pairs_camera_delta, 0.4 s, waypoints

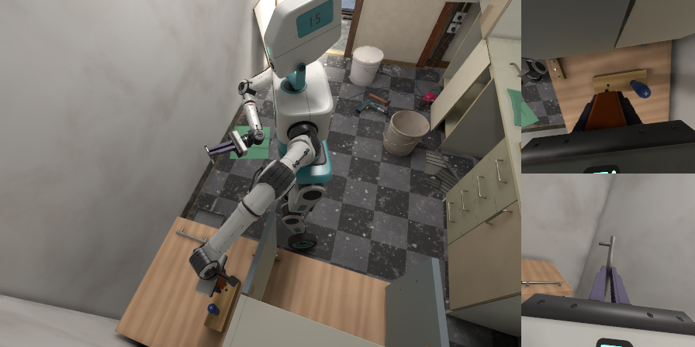R -236 -99 1274, -87 33 -38, -46 -81 36, 11. L -142 386 952, 6 56 83, -32 80 -51, 42. Base. Camera 1187, -6 -56 -83

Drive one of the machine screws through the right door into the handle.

R: position x=+0 y=+0 z=+0 rotation rx=-0.1 ry=+0.0 rz=+0.0 grip=-11 | L: position x=-1 y=-5 z=-8 rotation rx=+0.1 ry=+0.1 rz=-0.1 grip=-10 | base forward=+0 left=+0 turn_left=+0.0
